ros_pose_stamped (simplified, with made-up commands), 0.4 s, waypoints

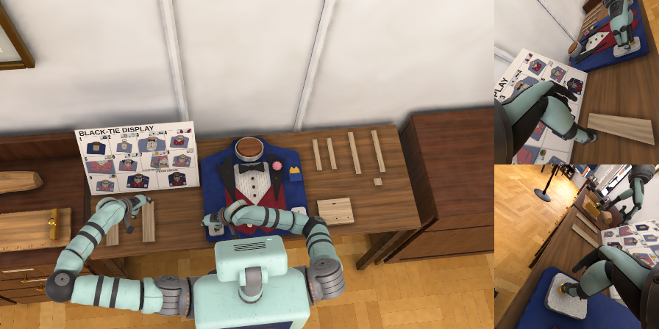R 330 100 914, -3 4 -100, 26 97 3, 14, tips 13 22 104, 13 59 106, 6 37 62. L 396 338 1002, 0 0 -100, -71 71 0, 44, tips 13 -1 104, 13 -78 105, 5 -36 62. Base. Camera -231 86 2761, 40 -7 -91, -11 -99 3
right_pose: {position: {x: 0.3302, y: 0.0998, z: 0.9138}, orientation: {x: -0.129, y: -0.991, z: -0.016, w: 0.016}}
right_gripper: {position: 0.0137}
right_thumb: {thumb_x: 0.0128, thumb_y: 0.0215, thumb_z: 0.1041}
right_index: {index_x: 0.0129, index_y: 0.0586, index_z: 0.1059}
right_middle: {middle_x: 0.0056, middle_y: 0.0371, middle_z: 0.0618}
left_pose: {position: {x: 0.3962, y: 0.3384, z: 1.0015}, orientation: {x: 0.383, y: -0.924, z: -0.002, w: 0.001}}
left_gripper: {position: 0.0439}
left_thumb: {thumb_x: 0.0130, thumb_y: -0.0006, thumb_z: 0.1043}
left_index: {index_x: 0.0130, index_y: -0.0779, index_z: 0.1051}
left_middle: {middle_x: 0.0047, middle_y: -0.0362, middle_z: 0.0619}
base: {forward: 0.0000, left: 0.0000, turn_left: 0.000}

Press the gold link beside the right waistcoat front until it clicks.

right_pose: {position: {x: 0.3326, y: 0.0960, z: 0.9211}, orientation: {x: -0.130, y: -0.991, z: -0.021, w: 0.016}}
right_gripper: {position: 0.0158}
right_thumb: {thumb_x: 0.0120, thumb_y: 0.0198, thumb_z: 0.1051}
right_index: {index_x: 0.0129, index_y: 0.0585, index_z: 0.1058}
right_middle: {middle_x: 0.0055, middle_y: 0.0371, middle_z: 0.0620}
left_pose: {position: {x: 0.3984, y: 0.3397, z: 1.0005}, orientation: {x: 0.383, y: -0.924, z: -0.002, w: 0.001}}
left_gripper: {position: 0.0443}
left_thumb: {thumb_x: 0.0130, thumb_y: -0.0011, thumb_z: 0.1043}
left_index: {index_x: 0.0130, index_y: -0.0781, index_z: 0.1051}
left_middle: {middle_x: 0.0047, middle_y: -0.0362, middle_z: 0.0620}
base: {forward: 0.0000, left: 0.0003, turn_left: 0.000}
